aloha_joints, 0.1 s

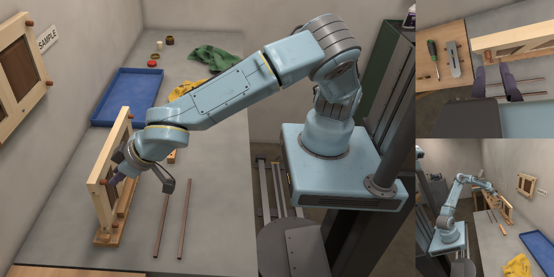R joints -64 45 -42 86 2 27 26, 629 359 222, 65 0 -76, 0 -100 0, 24. Torso joints 582. Base. Camera 408 843 745, 3 -77 -63, -100 -6 2
[-1.113, 0.793, -0.730, 1.507, 0.041, 0.473, 0.456, 0.34, 0.582, 0.000, 0.000, 0.000]

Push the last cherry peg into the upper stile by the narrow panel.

[-1.203, 0.724, -0.789, 1.572, 0.007, 0.503, 0.473, 0.89, 0.582, 0.000, 0.000, 0.000]
